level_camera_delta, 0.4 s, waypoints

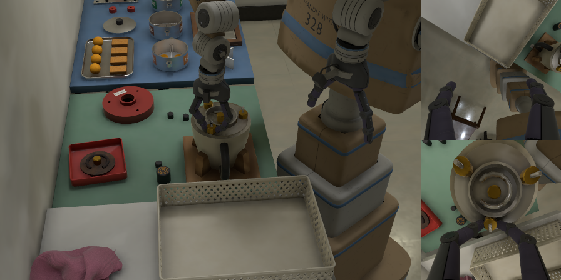R 2 932 1143, 0 100 0, 94 0 -35, 18, tips 0 -18 145, 0 16 146. L 256 722 911, 0 100 0, -63 0 78, 126, tips 0 75 146, 0 -74 147. Base. Camera 1103, 0 65 76, 100 0 0

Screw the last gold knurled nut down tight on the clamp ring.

R500499501500532501485t500522490i500468483 L500500500500500500500 B500500500
